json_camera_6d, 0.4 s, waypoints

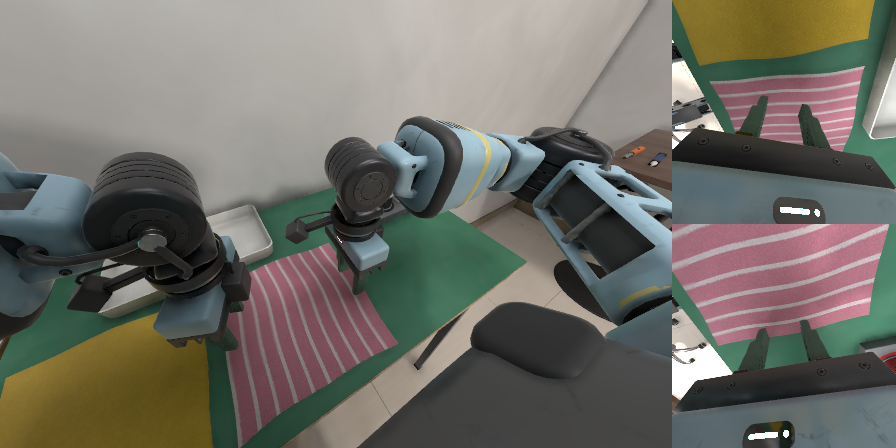R 27 95 409, 0 75 66, -46 -59 66, 44. L -149 141 319, -1 74 67, -16 -66 73, 44. Base. Camera 1146, 0 -74 -67
{"right": {"position": [0.027, 0.095, 0.409], "rotation": [-0.886, 0.306, -0.348, -0.463, -0.590, 0.661], "gripper": 0.044}, "left": {"position": [-0.149, 0.141, 0.319], "rotation": [-0.987, 0.103, -0.124, -0.161, -0.660, 0.733], "gripper": 0.044}, "base": [0.000, 0.000, 0.000]}

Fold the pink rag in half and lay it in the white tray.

{"right": {"position": [0.028, 0.096, 0.411], "rotation": [-0.886, 0.306, -0.350, -0.465, -0.590, 0.661], "gripper": 0.044}, "left": {"position": [-0.163, 0.170, 0.335], "rotation": [-0.881, 0.312, -0.355, -0.473, -0.588, 0.656], "gripper": 0.044}, "base": [0.000, 0.000, 0.000]}
